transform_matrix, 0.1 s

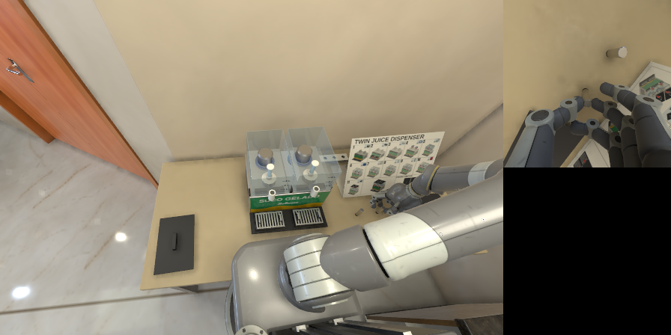R 296 -495 64, 9 4 -100, 89 45 9, 11, tips 0 -17 176, 30 31 178, 0 17 177, -30 -16 152. Base. Camera 11 146 921, 56 -8 -82, -15 -99 0
matrix: -0.447 0.890 0.086 0.296 0.895 0.445 0.038 -0.495 -0.005 0.094 -0.996 0.064; gripper: 0.011; thumb: 0.000 -0.017 0.176; index: 0.030 0.031 0.178; middle: 0.000 0.017 0.177; ring: -0.030 -0.016 0.152
base: 0.000 0.000 0.000

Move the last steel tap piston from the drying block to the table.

matrix: -0.447 0.891 0.086 0.296 0.895 0.445 0.038 -0.495 -0.005 0.094 -0.996 0.064; gripper: 0.027; thumb: 0.000 -0.027 0.175; middle: 0.000 0.023 0.176
